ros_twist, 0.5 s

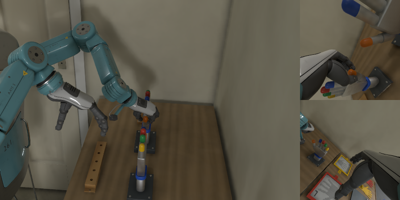R 437 -174 1210, 0 0 -100, 100 0 0, 96, tips 15 -12 123, 21 106 124, 4 106 125. L 593 190 993, 2 50 -87, -100 1 -2, 18, tips 15 -27 124, 25 -59 125, 7 -63 126. Camera 627 -861 1735, -2 85 -53, 100 5 4

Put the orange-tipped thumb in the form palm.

right_twist: {linear: {x: 0.000, y: 0.000, z: 0.000}, angular: {x: 0.00, y: 0.00, z: 0.00}}
right_gripper: {position: 0.096}
right_thumb: {thumb_x: 0.000, thumb_y: 0.000, thumb_z: 0.000}
right_index: {index_x: 0.000, index_y: 0.000, index_z: 0.000}
right_middle: {middle_x: 0.000, middle_y: 0.000, middle_z: 0.000}
left_twist: {linear: {x: -0.050, y: -0.035, z: 0.116}, angular: {x: -0.13, y: -0.01, z: 0.00}}
left_gripper: {position: 0.051}
left_thumb: {thumb_x: 0.000, thumb_y: 0.025, thumb_z: 0.000}
left_index: {index_x: -0.002, index_y: -0.038, index_z: 0.000}
left_middle: {middle_x: 0.000, middle_y: -0.031, middle_z: 0.000}
